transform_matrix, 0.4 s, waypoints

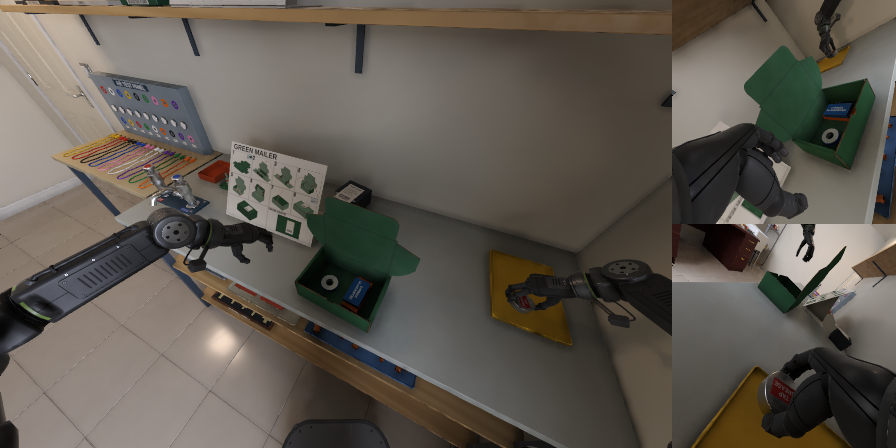R 414 -521 66, 2 5 -100, 43 90 5, 49, tips 13 13 105, 21 74 106, 5 75 106, -8 35 48, -18 34 43. L 490 198 192, 10 -14 -99, -53 83 -17, 48, tips 13 -9 104, 18 -70 105, 3 -70 105, -11 -71 102, -23 -72 92. Base. Head 0 45. Camera 135 -2 654, 71 0 -71, 0 -100 0
right matrix: -0.902 0.431 0.022 0.414 0.432 0.901 0.047 -0.521 0.001 0.052 -0.999 0.066; gripper: 0.049; thumb: 0.013 0.013 0.105; index: 0.021 0.074 0.106; middle: 0.005 0.075 0.106; ring: -0.008 0.035 0.048; little: -0.018 0.034 0.043
left matrix: -0.843 -0.529 0.095 0.490 -0.537 0.832 -0.139 0.198 -0.006 -0.168 -0.986 0.192; gripper: 0.048; thumb: 0.013 -0.009 0.104; index: 0.018 -0.070 0.105; middle: 0.003 -0.070 0.105; ring: -0.011 -0.071 0.102; little: -0.023 -0.072 0.092
base: 0.000 0.000 0.000
head: -0.005 0.783

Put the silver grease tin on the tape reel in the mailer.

right matrix: -0.898 0.439 0.020 0.407 0.439 0.897 0.054 -0.469 0.005 0.057 -0.998 0.117; gripper: 0.034; thumb: 0.015 0.024 0.103; index: 0.020 0.066 0.106; middle: 0.005 0.072 0.106; ring: -0.009 0.036 0.047; little: -0.018 0.035 0.043
left matrix: -0.843 -0.529 0.095 0.490 -0.537 0.832 -0.140 0.198 -0.006 -0.169 -0.986 0.192; thumb: 0.013 -0.008 0.104; index: 0.017 -0.069 0.105; middle: 0.004 -0.070 0.105; ring: -0.011 -0.070 0.102; little: -0.023 -0.072 0.091
